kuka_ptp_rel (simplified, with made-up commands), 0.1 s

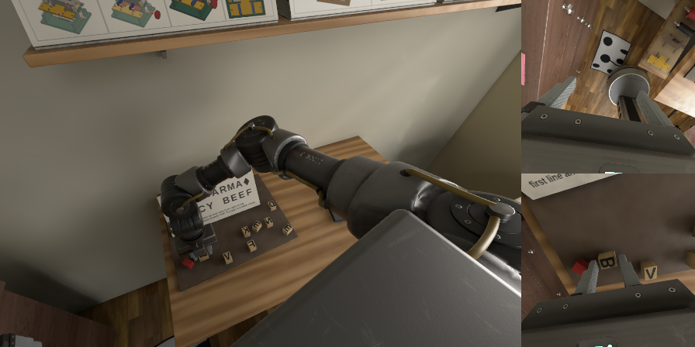R joints 74 6 -110 84 -66 -13 -2, 469 -62 39, 0 0 -100, -18 -98 0, 38. L joints -59 141 26 128 -42 -5 163, 399 345 203, 0 0 -100, 0 -100 0, 110. Torso joints 848. Base. Head -35 47. Camera 115 -45 744, 56 -39 -73, -57 -82 0

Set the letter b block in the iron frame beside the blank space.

R: PTP_REL {A1 -0.17, A2 -0.05, A3 -0.11, A4 -0.43, A5 0.23, A6 0.02, A7 -0.36}
